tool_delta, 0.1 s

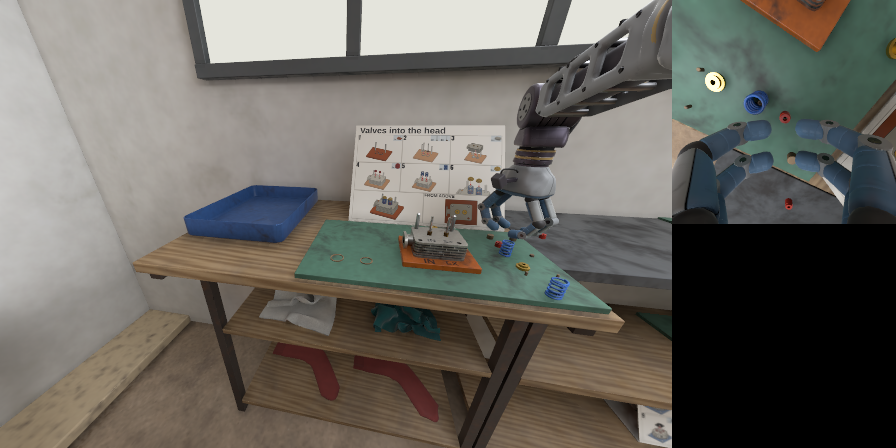R 384 217 452, 0 100 -1, -36 0 93, 22, tips 18 -19 131, 18 19 130, -18 19 131, -18 -19 130. Base. Camera 261, 0 40 92, 100 0 0

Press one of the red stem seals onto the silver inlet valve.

R498499504500499504501t500500500i500500500m500500500r500500500 B500500500
